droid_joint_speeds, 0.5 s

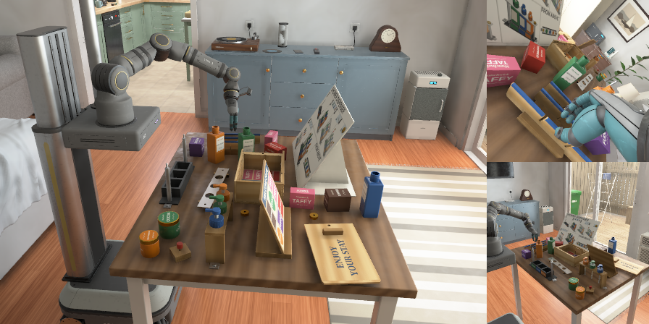R joints -67 69 -53 75 17 71 109, 483 183 82, 0 0 -100, 7 -100 0, 18, tips 12 24 104, 18 55 105, 3 55 105. Torso joints 577. Base. Camera 649 -1364 692, -7 89 -44, 100 9 1

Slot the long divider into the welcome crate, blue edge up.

[0.03, 0.09, 0.05, -0.02, 0.03, -0.07, 0.03, 0.76, 0.000, 0.000, 0.000, 0.000, 0.000, 0.000, 0.000, 0.000, 0.000, 0.000, 0.000, 0.000, 0.000]
